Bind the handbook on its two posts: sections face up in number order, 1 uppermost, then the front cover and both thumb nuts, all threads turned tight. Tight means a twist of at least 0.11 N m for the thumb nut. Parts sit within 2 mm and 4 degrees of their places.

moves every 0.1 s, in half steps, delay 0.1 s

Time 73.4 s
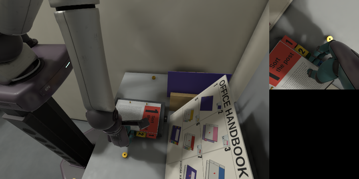C546 R477631321515566574489575435017t515531624i524563625m506563626r490540562l478539558e472492328

Rr500500502
R500476500499500503500r500500502
R504436502499500505500e477452560
R519402510491500512500e462432614
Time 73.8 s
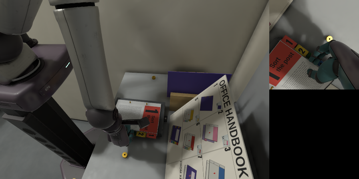C546 R477629321515566574489575435017t515531624i524563625m506563626r490540565l478539559e472491329

R543388521484500523500e458440666
R567392532476500530500e457466689
R589398541471502533500
R602404547467502531500r500500501
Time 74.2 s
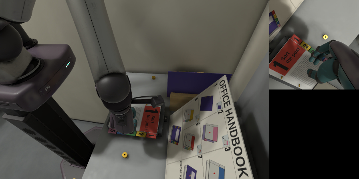C546 R486611325505575566479565427017t515531624i524562625m506563626r490540565l479539559e464482358

R610410549467502526500
R614416552466502522500
R615420554466500517500
R617424554466500513500
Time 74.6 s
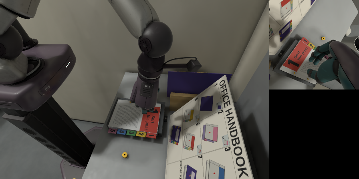C546 R501599332496585553471550418017t515531624i524562625m506562626r490540566l479539559e460484374

R618428556466500508500
R618430556464498505500e511562554
R617432557462496502500
R614442556460494498500
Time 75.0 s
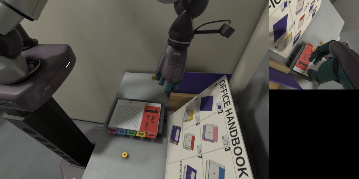C546 R523586341491594533469528409017t515531624i524562625m506562626r490540566l479539559e460495387

R608460555457494493500
R596482550455492487500
R578500543455488482500
R554508533465488483500
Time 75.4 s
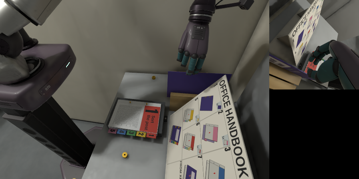C546 R538582347494599511473509404017t515531624i524562625m506562626r490540566l479539559e463503391

R528506521477492488500
R511502507
hold
hold
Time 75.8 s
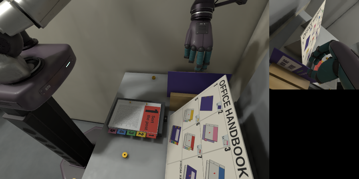C546 R543583350500600498477498403017t515531624i524562625m506562626r490540566l479539559e462511396

hold
hold
hold
R496498498
R495498496
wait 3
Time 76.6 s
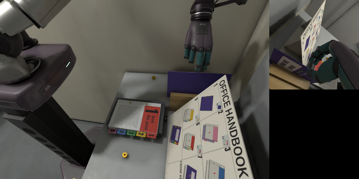C546 R543583350500600498477498403017t515531624i524562625m506562626r490540566l479539559e462511396

R497522495
R498542492
R498558492
R497554495t500505500i500496500m500494499
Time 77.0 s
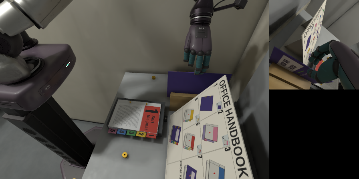C546 R543588349499600498477498403017t515531624i524562625m506562626r490540566l479539559e463514396

R497536495
Rt500505500i500496500m500495500
Rt500505500i500495500m500496500
R496500498t500504500m500495500
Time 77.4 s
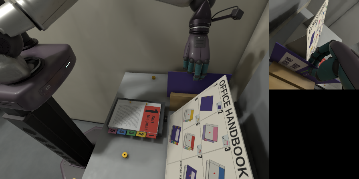C546 R543593349500600498477498403005t515537624i524557625m506556625r490540566l479539559e464516396

Rt500504500i500495500m500495500
Rt500501500i500495500m500496500
Rt500503499i499499500m500499499
Rt501509497i499498499m499497498r500500498l500500499
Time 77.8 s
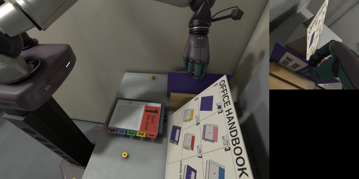C546 R543593349500600498477498403000t515538625i524553626m507553626r490540566l479539559e464516396

R493480500t501515495i498497498m499495497r500500497l501500497
R487448501t501515494i499495497m499493496
R468418505503500501500t501514495i499494497m500492496r500500497l501501497e467452515
R441404509506502503500r500500497
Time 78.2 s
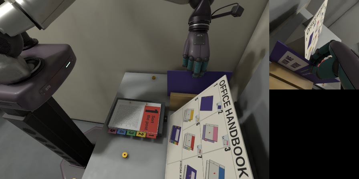C546 R542589349500600498478498403000t515540624i524553625m506553625r490540563l479539557e463514397

R416416514516504507500l500500498
R401438516528506509500i498494498r500500497l500500498
R392464514538508513500
R391482512545508513500r499500497l500501498
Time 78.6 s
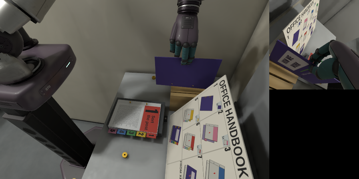C546 R529576352497600508475507403000t515540624i524553625m507553625r491540560l479540554e454501399

R391496508546508512500
R394508504550508510500
R396518496550508506500r500501499l500501498
R400528487550506503500e479434448
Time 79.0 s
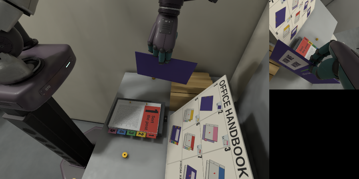C546 R510576354491592537469533411000t515540624i523553625m507553625r490540558l478541552e445483392

R405536479550506499500
R410544469551504496500r500501499
R417550460549506492500
R423558452549506488500
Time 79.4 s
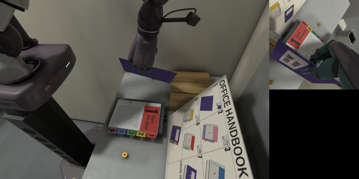C546 R497582352493581559468554422000t515540624i523553625m507553625r490542557l478542551e444476385

R432564447548506486500r500502499
R439568443546506483500
R448572438543506479500e576522388
R453576435543506475500e583538376
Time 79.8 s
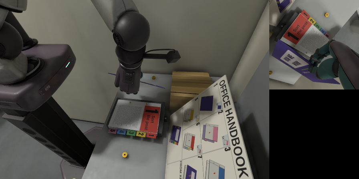C546 R487591345501562578471575441000t515540624i523553625m507552625r490543556l478542551e451473370

R456580433541508471500e586556362
R461584430540508470500
R465588428537510469500
R469590428535510465500
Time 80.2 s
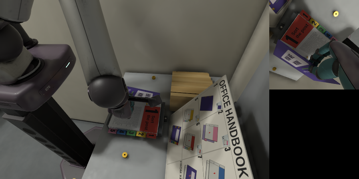C546 R481606333514538591483592464000t515540624i523553625m507552625r490543556l478542551e468484341

R474578439529510470500
R484550461i499495498
R492522482
hold
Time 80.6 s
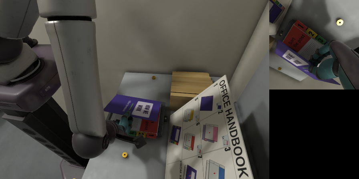C546 R478615325522524594494597476000t515540624i524553625m507552625r490543556l478542551e473496322

hold
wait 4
R498498501
hold
hold
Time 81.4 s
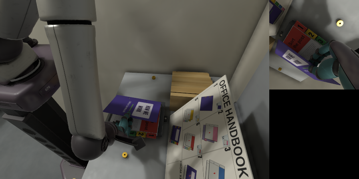C546 R478615326522525594494597476000t515540624i524553625m507552625r490543556l478542551e473496322

R498518501502496492500
R498536504505494485500e513542471
R498542504505494485500
R498534501
R497524499498498497500
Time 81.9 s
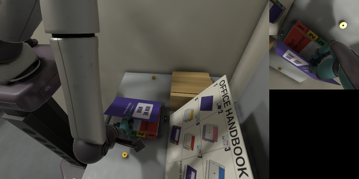C546 R478619326521522595500598478000t515540624i524554625m507552625r490543556l478542551e474501319

R497520499496500500500
R496516498492500502500
R498514497491500501500
R498510497
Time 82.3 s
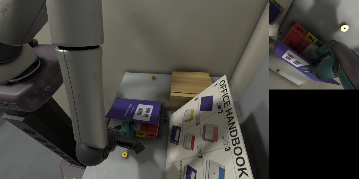C546 R478623326521523595501597476000t515540624i524553625m507552625r490543556l478542551e475504318

R496506498496500500500
R497502499
Rt500514495i499496499m498492496
hold
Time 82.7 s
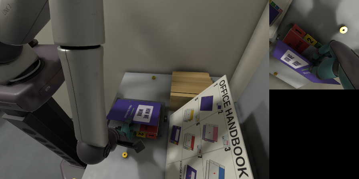C546 R478625326520526594501596473000t515540624i524554625m507552625r490543556l478542551e476504318

hold
R496506498494500501500
R497512495488500503500
R496518493484500505500
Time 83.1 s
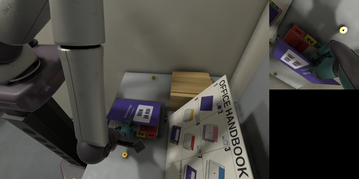C546 R478625325520527594501596473000t515540624i523554626m505552625r490543556l478542551e476504319

R497518495483500503500
R497518495481500504500
R496516498481500504500
R496514498481500504500
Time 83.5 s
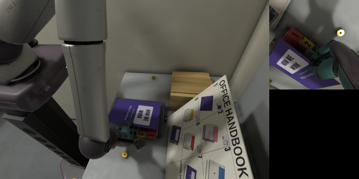C546 R478629325520537591498593463000t515541624i524554626m505553625r490543556l478542551e477504323

R496510498481500504500t500509497m500494497
R497504499480500505500t500503499i500498499m500498499e504486546
R498500497475500505500t500499500i500501500m500502500
R497496495474500506500t500498500i500504500m500504500
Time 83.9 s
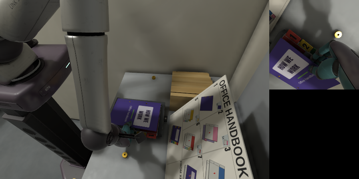C546 R477631324519547586496588453000t515539624i524554626m506553626r490543556l478542551e477502329

R495496491472500507500t500496500i500505500m500505500
R495496487472500507500t500492500i500507500m500509500r500498504l500499504
R495496484474500506500t500494500m500507500l500499503
R496498486479500503500m500503500r500498507l501498505
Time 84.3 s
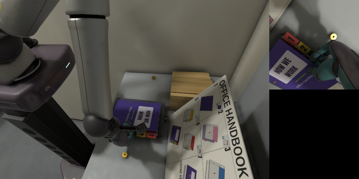C546 R477631323517559579493581442010t515535624i524560626m506559626r490543557l478541551e476499335

Ri500501500m501500500r500499504l500500503
Rr500500504l500500503
Rr500500502l500500503
Rr500500502l500500502
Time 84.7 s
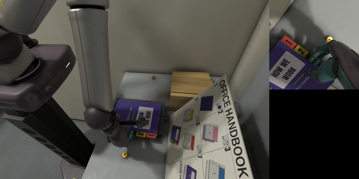C546 R477631321516566573492575434016t515531624i524563626m507562626r490541564l478540557e476497340

Rr500500502
R497486499t500491500i500509500m500509500l501499501
R497462499r500499501l501499501
R506444518501486497500
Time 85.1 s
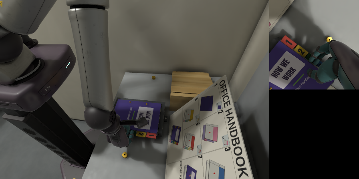C546 R477631321516566573492575434020t515529624i524565626m507564626r490541566l478540559e476497340

R518438547502462492500e466444545
R532448579503440485500e468450556
R539464600501424478500e472462556
R544480611501418474500e478474550
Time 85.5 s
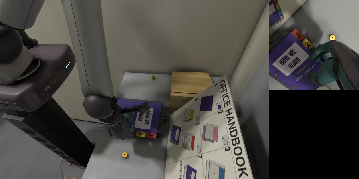C546 R479621329503565576509575435034t515523624i524572626m507571626r490540566l479539559e470487348

R545490613499416470500
R544496615497416467500
R542500617496416465500
R542502617494418462500e488496544
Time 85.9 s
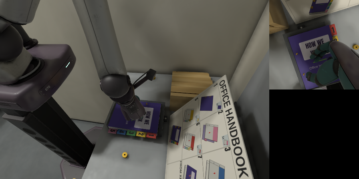C546 R486620347479567571549570448034t515523624i524572626m507571626r490540566l479539559e467484354

R541504615493420460500e489500548
R540508616489422458500e490506554
R537512615485422455500e489512564
R535518616484424453500e487520581
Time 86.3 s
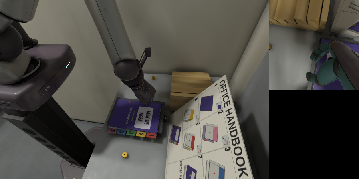C546 R493621365466577554581553475034t515523624i524572626m507571626r490540566l479539559e465485363

R535520616482426453500e480530602
R532524615478428450500
R532526615474430448500
R530528615472432447500
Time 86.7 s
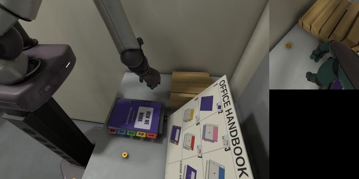C546 R498624381468588535595532504034t515523624i524572626m507571626r490540566l479539559e463488375

R530530615469434446500
R526528605470440448500
R521526587472450456500
R515518561481466467500
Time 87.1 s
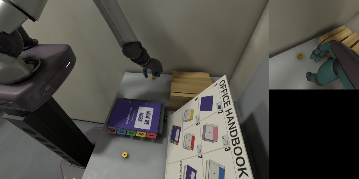C546 R505631400490599508592507540034t515523624i524572626m507571626r490540566l479539559e448502405

R509510532489482481500
hold
hold
hold
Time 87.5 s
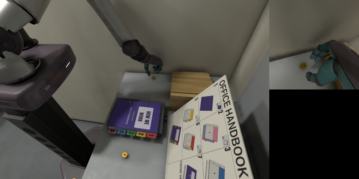C546 R507632406500600500587500550034t515523624i524572626m507571626r490540566l479539559e444506410

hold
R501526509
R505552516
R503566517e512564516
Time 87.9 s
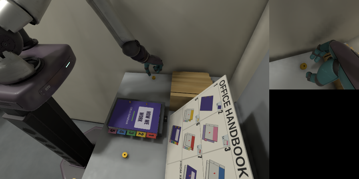C546 R507636407500600500587500550034t515523624i524572626m507571626r490540566l479539559e444510412

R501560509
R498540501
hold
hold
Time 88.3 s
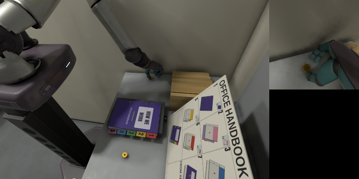C546 R508644408500600500587500550034t515522624i524571626m507571625r490540566l479539559e445517413

hold
hold
R485486502
R472474504
R458464508
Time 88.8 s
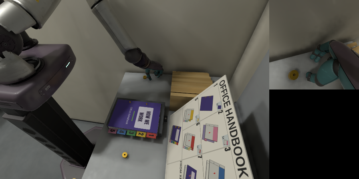C546 R507643408500600500587500549034t515522624i524571626m507571626r490540566l479539559e444516414

R451466508
R447478508
R448492510
R458508508
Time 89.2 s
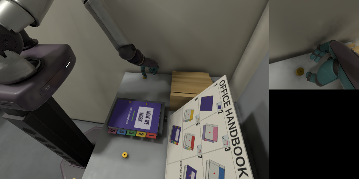C546 R501639410500600500587500549034t515522624i524571626m507571626r490540566l479539559e438512416

R470522504
R484530500
R491532501e504530507
R497522499e506522503
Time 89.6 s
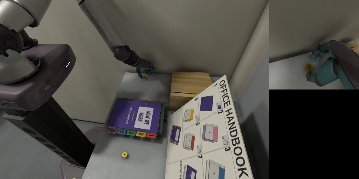C546 R495642411500600500587500550034t515522624i524571626m507571626r490540566l479539559e434516419

R499512498
hold
hold
hold
Rt500506500i500494500m500495500
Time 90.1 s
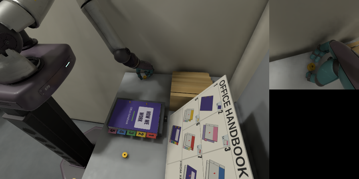C546 R495644411500600500587500550034t515522624i524572626m507571625r490540566l479539559e435517419

hold
Ri500494500m500494500
Rt500506500i500494500m500495500
Rt500506500i500494500m500495500
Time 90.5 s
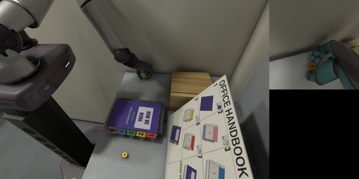C546 R495644411500600500587500549026t515524625i524564626m507564626r490540566l479539559e435517419

Rt500507500i500494500m500494500
Rt500509499i500494500m500494500
Rt500510499i500494500m500494500
Rt500511499i500493500m500494500
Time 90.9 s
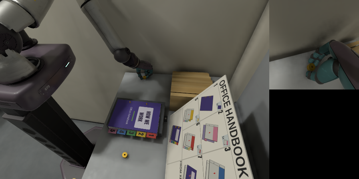C546 R495643411499600500587500549016t515526626i524557626m507557626r490540566l479539559e435517419

Rt500506499i500496500m500499500
Rt500511497i499497498m499497498r500500499
Rt501517495i498495497m499495497r500500497l500500498
Rt501521494i498494497m499493496
